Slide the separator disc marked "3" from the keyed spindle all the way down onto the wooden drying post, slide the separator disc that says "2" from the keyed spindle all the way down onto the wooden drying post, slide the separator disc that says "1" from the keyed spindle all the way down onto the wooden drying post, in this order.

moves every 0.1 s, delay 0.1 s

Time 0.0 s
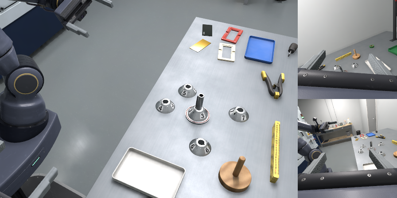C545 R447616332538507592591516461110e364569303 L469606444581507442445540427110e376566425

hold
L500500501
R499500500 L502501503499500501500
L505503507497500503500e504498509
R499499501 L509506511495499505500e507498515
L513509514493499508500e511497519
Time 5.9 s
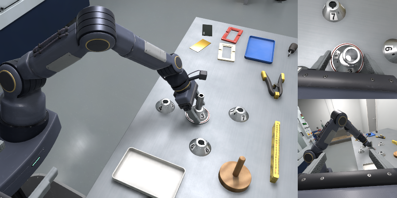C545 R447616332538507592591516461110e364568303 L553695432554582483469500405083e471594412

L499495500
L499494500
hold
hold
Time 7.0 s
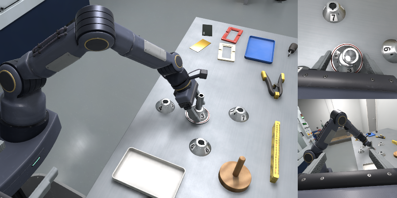C545 R447616332538507592591516461110e363568303 L553693431554583483469500405080e471594411

L499499500500500500497
hold
L499499501500500500497
hold
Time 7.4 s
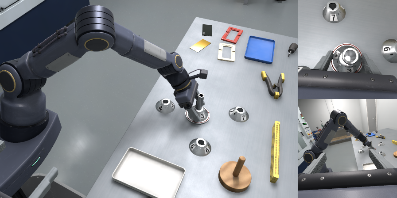C545 R447616332538507592591516461110e363568303 L553693431553583483469500405074e471594411

hold
hold
L499495500
L499489500
L499481500
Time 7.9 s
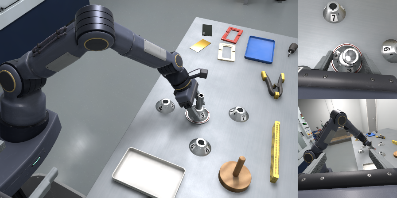C545 R447616332538507592591516461110e363568303 L553692431553583483469500405073e470593411

L499475500
L499474500
L499477500e492493494
L500486500
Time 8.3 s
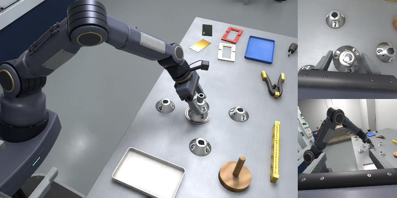C545 R447616332538507592591516461110e363568303 L553683432553583483469500405073e467589411

L500494500
hold
hold
L499490500
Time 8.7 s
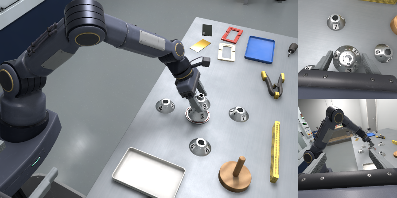C545 R447616332538507592591516461110e363569303 L553681431553583483469500405073e466588409

L499479500
L500462498
L501453494
L505455480500502500500
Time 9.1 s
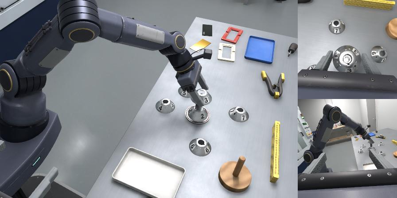C545 R447616332538507592591516461110e363569303 L554671431553583483469500405073e462585409

L510464465500503500500
L515479452500505500500e498507475
L517492446500505500500
L518499444500505500500
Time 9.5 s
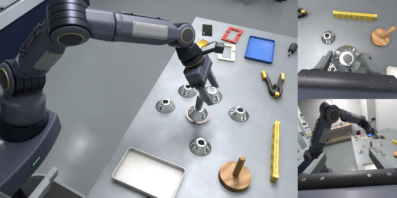C545 R447616332538507592591516461110e364568303 L558658416552583480464500407073e458584402

L518500443500505499500
L517500444500505499500
L517501445499505499500
L517505445499505500500
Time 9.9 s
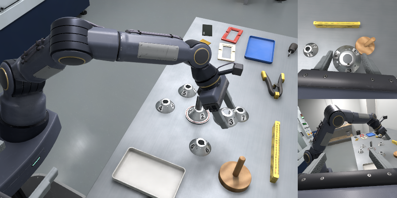C545 R447616332538507592591516461110e363568303 L566659392551583477458501409073e460591392

L516509447500505500500
L514513455500504499500
L511514463499504499500
L507512475
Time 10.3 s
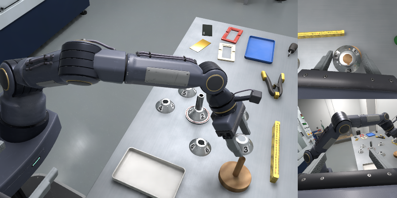C545 R447616332539507592591516461110e363568303 L572663371549583474452500412073e465601386

L504508486500502500500e506516494
L501504493
hold
L499499500499500499500
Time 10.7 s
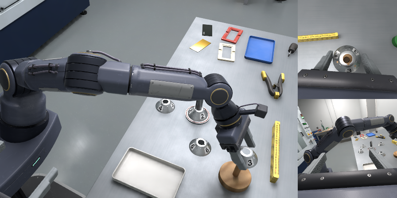C545 R447616332538507592591516461110e363568303 L574667366548583472450500413073e467607383

hold
hold
L499502501
L499506502
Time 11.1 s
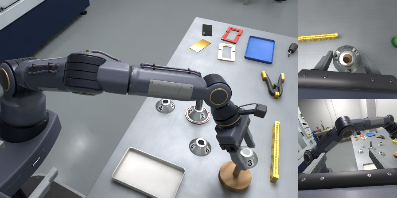C545 R447616332538507592591516461110e363568303 L574667365549582472450500413073e467606383

L499512502
L499516502
L499521501
L499525501
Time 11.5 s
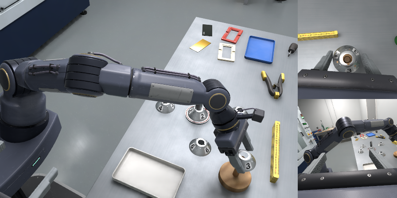C545 R447616332538507592591516461110e363568303 L574672366549582472450500413073e468608383

L499529501
L499531501
L499528500
L499523501
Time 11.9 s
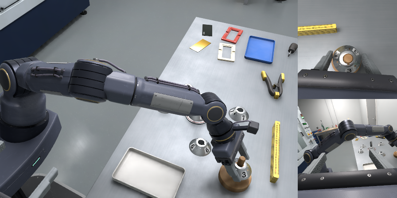C545 R447616332538507592591516461110e363568303 L574685366549583472450500413073e470612383

L499516501
L498511501
L499505500
hold
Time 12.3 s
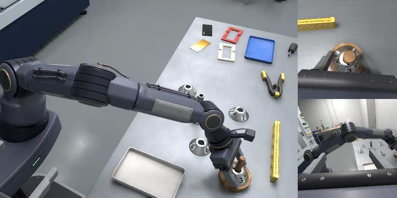C545 R447616332538507592591516461110e363568303 L574691366549582472450500413073e471615382

hold
L499499501
L499499501500500500510
hold
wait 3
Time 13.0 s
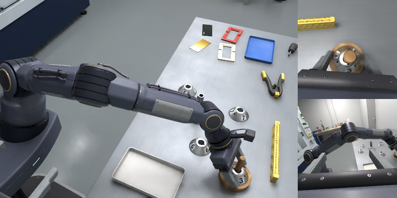C545 R447616332538507592591516461110e363568303 L574691366549582472450500413083e471615382

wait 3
L499490500
L499480500
L499464500e494489499
L499454502e493486500
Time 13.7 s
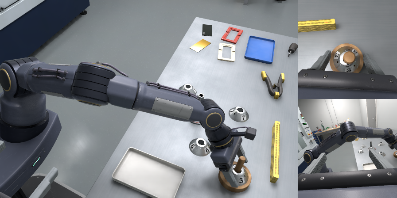C545 R447616332538507592591516461110e363568303 L574689366549583472450500413083e471613383

L498447505500499500500
L496447511500498500500
L491457525500496500500
L487470539500496500500
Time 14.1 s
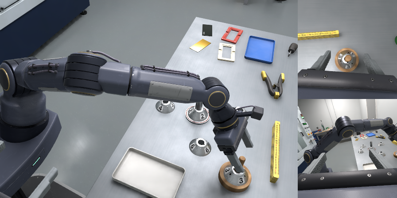C545 R447616332538507592591516461110e363568303 L573668368549582472451500413083e467605384

L483484550500495500500
L482494553500495500500
L482500554500496501500e493482516
L482501555500496501500
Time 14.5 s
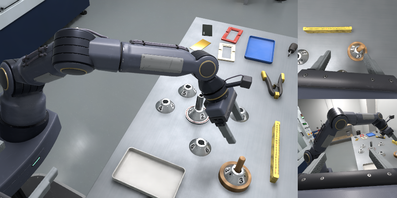C545 R447616332538507592591516461110e363568303 L567660386551582476457500409083e461593390

L481503556501495500500
L481504554501495500500
L481508554500496500500
L483510551500496500500
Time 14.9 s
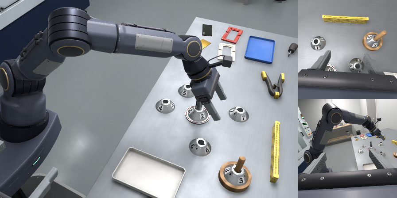C545 R447616332538507592591516461110e363569303 L560661409553582479463500407083e459586398

L485511545500496500500
L487510536500497501500
L490508526500497501500e504501509
L494505516e503502503
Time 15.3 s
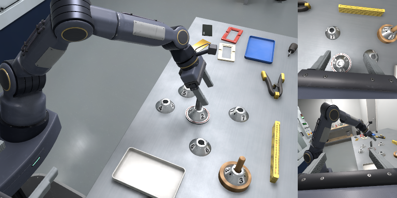C545 R447616332538507592591516461110e363569303 L555665427553583482468500405083e459583407

L497502507
L498500503
hold
hold
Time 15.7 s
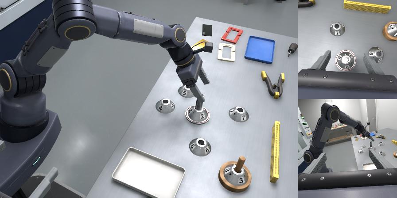C545 R447616332538507592591516461110e363569303 L553667431553583483469500405083e460583408

L499506500
L499514500
L499525501
L499531500
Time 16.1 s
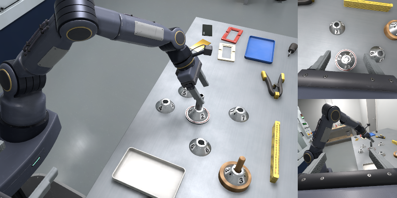C545 R447616332538507592591516461110e363569303 L553671432553583483469500405083e461584409

L499534500
L499532500
L499528501
L499524500e511512500
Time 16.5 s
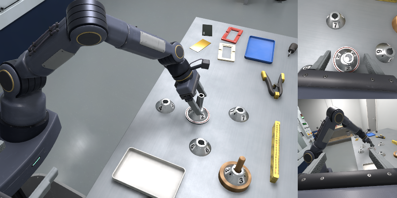C545 R447616332538507592591516461110e363569303 L553685432553583483469500405083e466589411

L499519500
L499516500
L499510501
L499506500
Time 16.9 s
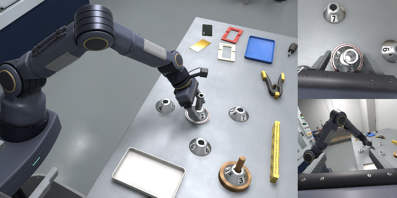C545 R447616332538507592591516461110e363568303 L553693432553583483469500405083e470593411

hold
hold
hold
L499499500500500499497
hold
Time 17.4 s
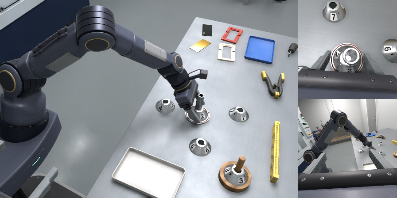C545 R447616332538507592591516461110e363568303 L553694432553583483469500405083e471594412

L499499500500500500500
hold
L499499500500500500497
hold
